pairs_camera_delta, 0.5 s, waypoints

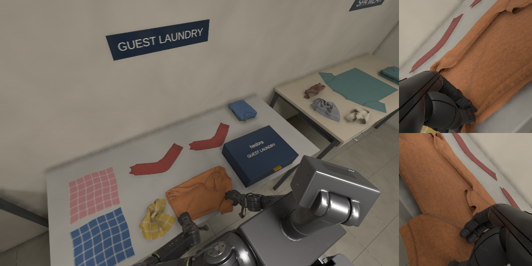R 183 408 1080, -8 61 79, -71 -60 38, 35, tips 12 15 104, 18 63 105, 3 63 106, -11 64 102, -23 66 92. L -71 493 1018, -7 60 80, 41 75 -53, 0, tips 12 -37 104, 18 -44 106, 3 -41 105, -11 -38 102, -23 -40 91. Base. Camera 1116, 5 -64 -77

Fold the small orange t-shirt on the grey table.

R: position x=-2 y=+12 z=+14 rotation rx=+0.1 ry=+0.5 rz=+0.7 thumb thumb_x=+0 thumb_y=+0 thumb_z=+0 index index_x=+0 index_y=+0 index_z=+1 middle middle_x=+0 middle_y=+0 middle_z=+0 ring ring_x=+0 ring_y=+0 ring_z=+0 little little_x=+0 little_y=+0 little_z=+0 | L: position x=-1 y=+1 z=+1 rotation rx=+0.0 ry=-0.1 rz=+0.0 thumb thumb_x=+9 thumb_y=-43 thumb_z=-34 index index_x=-4 index_y=+28 index_z=-16 middle middle_x=+2 middle_y=+13 middle_z=-8 little little_x=+0 little_y=-1 little_z=+0 | base forward=+0 left=+0 turn_left=+0.0
